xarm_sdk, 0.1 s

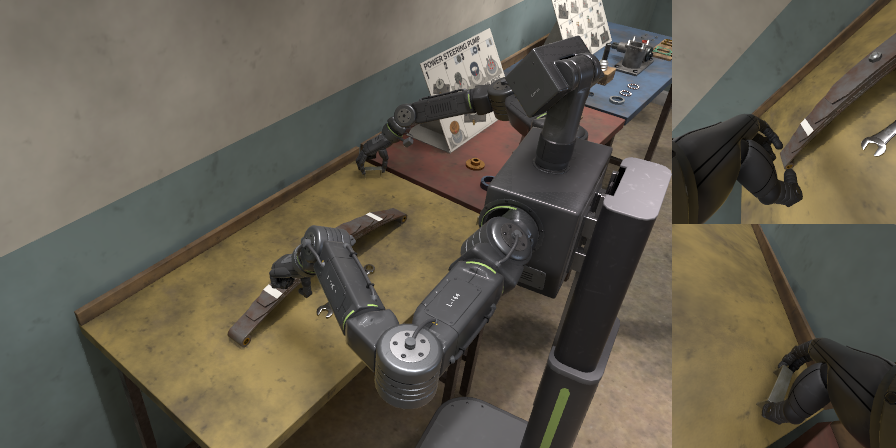R 614 -343 24, 0 0 -100, 82 57 0, 46, tips 13 10 105, 20 68 105, 5 68 105, -8 34 51, -18 33 46. L 430 334 162, 0 0 -100, -100 10 0, 18, tips 14 -18 91, 14 -61 92, 6 -36 62, -8 -34 55, -18 -33 50. Base. Camera -122 1065 1038, 42 -67 -61, -85 -53 1
right.set_servo_cartesian([614.4, -342.7, 24.2, -179.8, -0.1, 124.9])
right.set_gripper_position(484)
right.move_thumb(13.0, 9.7, 104.6)
right.move_index(20.1, 68.1, 105.4)
right.move_middle(5.0, 68.2, 105.1)
right.move_ring(-8.3, 33.8, 50.5)
right.move_little(-17.8, 33.2, 45.5)
left.set_servo_cartesian([430.3, 333.5, 161.6, -180.0, 0.0, -95.6])
left.set_gripper_position(189)
left.move_thumb(13.7, -18.3, 90.9)
left.move_index(13.7, -61.1, 91.6)
left.move_middle(5.6, -36.3, 62.1)
left.move_ring(-7.9, -33.6, 55.1)
left.move_little(-17.9, -33.0, 50.1)
base.move(0.0, 0.0, 0.0)

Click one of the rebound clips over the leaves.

right.set_servo_cartesian([592.7, -335.2, 46.3, -179.7, -0.1, 120.9])
right.set_gripper_position(328)
right.move_thumb(15.0, 37.7, 98.4)
right.move_index(18.9, 52.5, 103.2)
right.move_middle(4.6, 54.7, 102.0)
right.move_ring(-8.3, 33.9, 49.4)
right.move_little(-17.4, 33.2, 44.5)
left.set_servo_cartesian([430.1, 333.6, 161.8, -180.0, 0.0, -95.6])
left.set_gripper_position(188)
left.move_thumb(13.6, -18.3, 90.9)
left.move_index(13.2, -61.0, 91.5)
left.move_middle(5.6, -36.4, 61.7)
left.move_little(-17.7, -33.0, 50.1)
